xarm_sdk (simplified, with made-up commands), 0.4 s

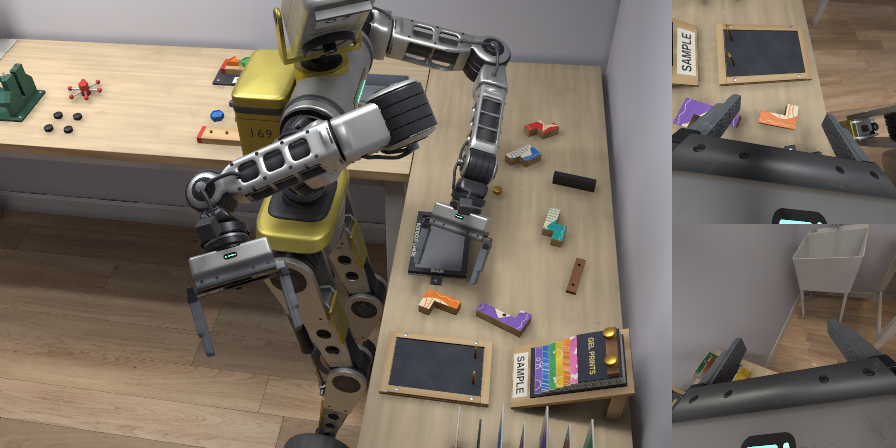R 83 -615 435, 45 -77 -46, -87 -50 -2, 110. L 301 -161 110, -21 -63 -75, -95 30 1, 110. Base. Camera 380 -1206 1250, -20 69 -69, 98 21 -7
right.set_servo_cartesian([82.9, -615.5, 435.3, -177.7, -62.6, -62.3])
right.set_gripper_position(850)
left.set_servo_cartesian([301.4, -160.7, 110.2, 178.9, -41.7, -106.9])
left.set_gripper_position(850)
base.move(0.0, 0.0, 0.0)

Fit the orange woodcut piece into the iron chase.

right.set_servo_cartesian([82.9, -615.5, 435.3, -177.6, -62.6, -62.3])
left.set_servo_cartesian([301.0, -160.5, 101.2, 179.7, -40.4, -108.3])
